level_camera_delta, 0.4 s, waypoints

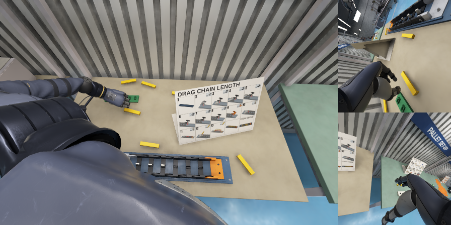R 582 330 19, 0 100 0, 55 0 84, 96, tips 15 -12 123, 21 106 124, 4 106 125, -13 107 122, -28 104 102. L -242 665 441, 19 91 36, -91 3 41, 6, tips 14 -32 124, 15 -62 126, 6 -44 74, -10 -40 66, -21 -39 60. Base. Camera 752, 0 86 51, 100 0 0

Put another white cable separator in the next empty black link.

R500500500500500500500t500500500 L432508600501455504501t500500500i500500500m500500500r500500500l500500500 B500500500
